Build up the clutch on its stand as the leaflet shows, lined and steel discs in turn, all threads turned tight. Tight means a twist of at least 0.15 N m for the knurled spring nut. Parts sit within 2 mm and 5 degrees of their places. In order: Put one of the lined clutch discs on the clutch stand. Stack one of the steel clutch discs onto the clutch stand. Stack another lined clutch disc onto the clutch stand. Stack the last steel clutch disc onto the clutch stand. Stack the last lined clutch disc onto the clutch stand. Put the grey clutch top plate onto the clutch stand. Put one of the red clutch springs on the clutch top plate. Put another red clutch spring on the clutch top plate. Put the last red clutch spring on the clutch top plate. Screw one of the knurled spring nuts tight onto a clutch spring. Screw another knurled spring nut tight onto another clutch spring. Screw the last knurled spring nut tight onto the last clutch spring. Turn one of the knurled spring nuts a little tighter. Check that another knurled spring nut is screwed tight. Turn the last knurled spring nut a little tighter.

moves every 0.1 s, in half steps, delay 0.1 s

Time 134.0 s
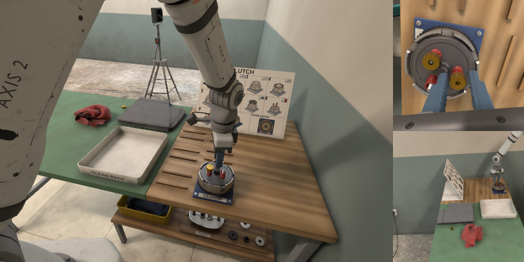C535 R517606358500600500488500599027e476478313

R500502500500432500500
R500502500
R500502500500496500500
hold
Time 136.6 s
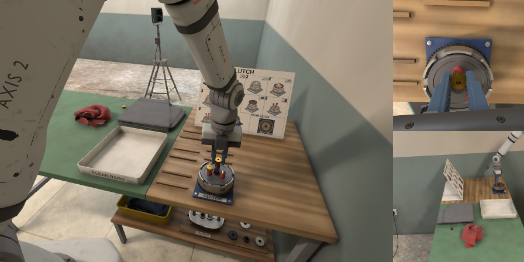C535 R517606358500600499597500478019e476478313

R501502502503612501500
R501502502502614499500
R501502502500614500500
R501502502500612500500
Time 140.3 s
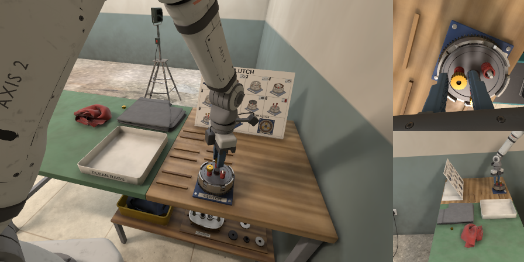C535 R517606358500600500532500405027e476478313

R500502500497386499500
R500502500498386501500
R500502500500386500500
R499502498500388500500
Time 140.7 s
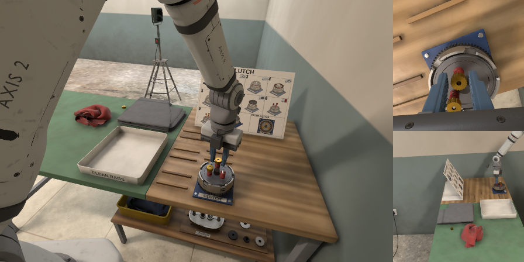C535 R517606359500600500592500461027e476478313

R500502500499388498500
R500502500499386498500
R500502500500386500500
R500502500500388500500
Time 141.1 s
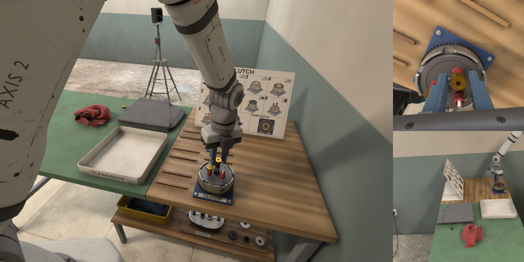C535 R517606358500600500591500542027e476478313

R502502499500388500500
R500502500499386498500
R500502500499386498500
R500502500500388500500
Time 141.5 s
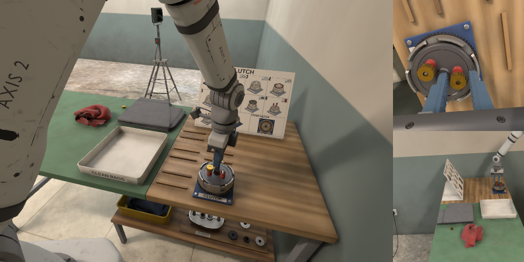C535 R517606358500600500529500596027e476478313

R500502500500388500500
R500502500500394500500
R500502500500432500500
hold
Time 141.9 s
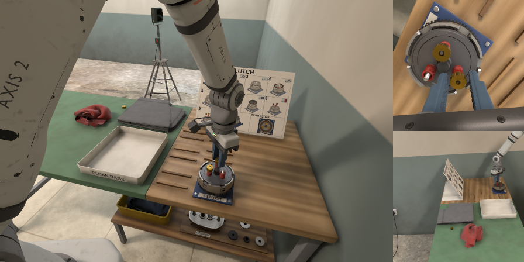C535 R517606358500600500451500587027e476478313

R500502500500496500500
hold
R500502500500500500473
hold
hold
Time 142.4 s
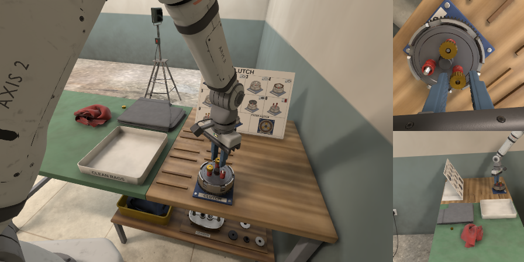C535 R517606359500600500441500581027e476478313

hold
hold
hold
R500502500500508500500
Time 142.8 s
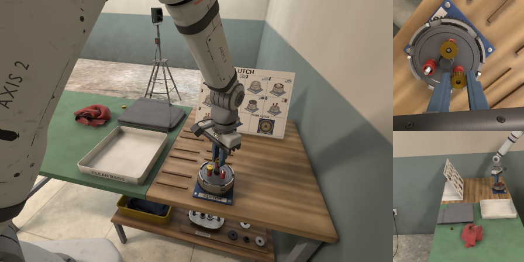C535 R517606358500600500441500581020e476478313

R500502500500548500500
R500502500500588500500
R498502501500608500500
R498502501500612500500
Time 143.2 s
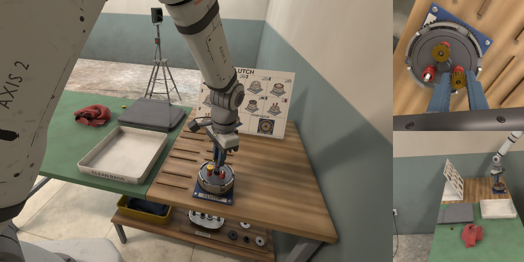C535 R517606358500600500471500596020e476478313

R498502501500614500500
R498502501500614500500
R498502501501614502500
R498502501503612501500
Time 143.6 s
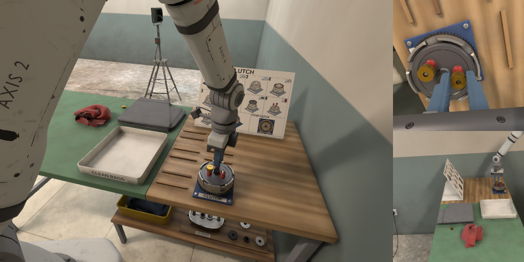C535 R517606358500600500551500586020e476478313

R499502503502612499500
R499502503500614500500
R499502503500614500500
R499502503502614499500
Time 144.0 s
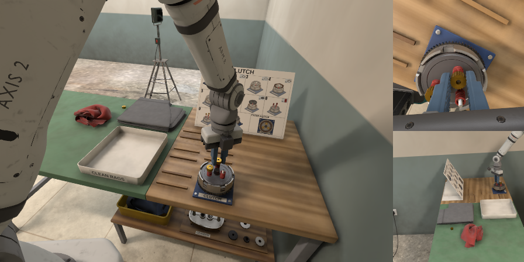C535 R517606358500600500598500519020e476478313

R499502503503614501500
R501502502503612501500
R501502502502612499500
R501502502500614500500
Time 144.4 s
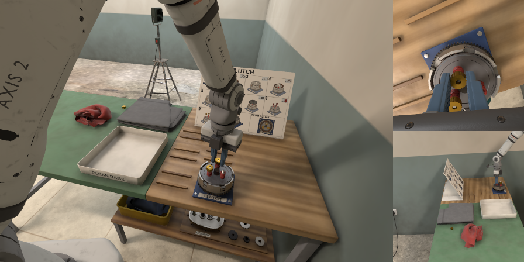C535 R517606358500600500580500440020e476478313

R501502502502614499500
R501502502502612499500
R501502502503612501500
R503502501503614501500
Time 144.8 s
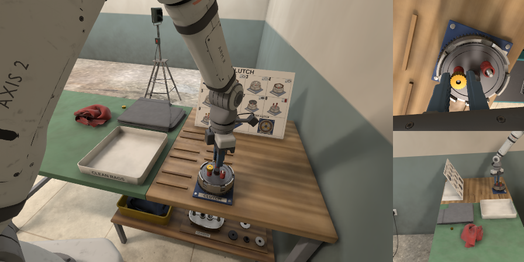C535 R517606358500600499509499400020e476478313

R503502501502614499500
R503502501502614499500
R502502499502614499500
R502502499502612499500
